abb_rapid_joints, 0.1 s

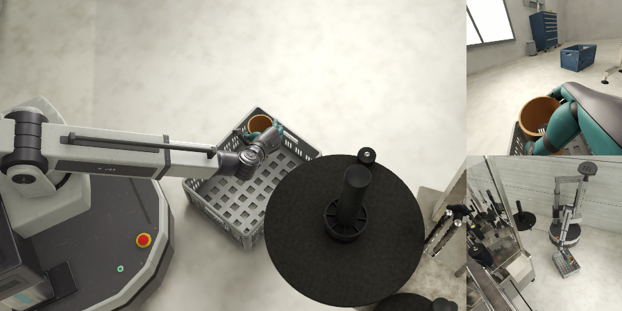R joints 19 62 125 67 -51 -41, 671 -27 333, 3 71 -70, 100 -5 0, 81, tips 15 1 123, 21 100 120, 4 94 123, -12 94 119, -28 94 102. Torso joints 251. Camera 310 -861 2080, 13 41 -90, 90 -43 -7
MoveAbsJ [19.1,61.6,125.5,67.4,-50.7,-41.4], vmax, fine, tool0;
g_MoveTo 81.2;
Set_thumb [14.9,1.0,122.6];
Set_index [21.1,100.4,120.0];
Set_middle [3.9,94.0,122.8];
Set_ring [-12.4,93.8,119.4];
Set_little [-28.5,93.9,102.4];
Set_torso [251.2];

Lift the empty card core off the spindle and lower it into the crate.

MoveAbsJ [17.8,57.2,149.6,71.1,-47.9,-46.3], vmax, fine, tool0;
g_MoveTo 65.7;
Set_thumb [16.0,17.9,122.2];
Set_index [21.1,96.3,121.2];
Set_middle [4.0,85.9,122.8];
Set_ring [-12.4,94.3,119.1];
Set_little [-28.4,93.9,102.4];
